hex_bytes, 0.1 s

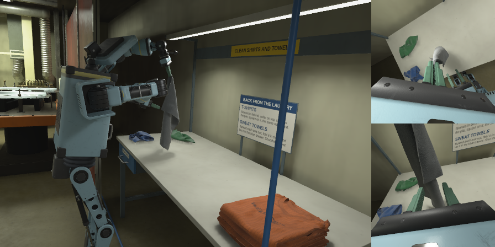R -190 249 1765, 76 39 51, 56 1 -83, 45. L -111 25 1842, 32 93 19, -16 25 -96, 3. Base. Camera 1404, 1 20 98, 100 -6 0

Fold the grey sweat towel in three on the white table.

80E78D8507927D6844963800800800800800800FA3800800800
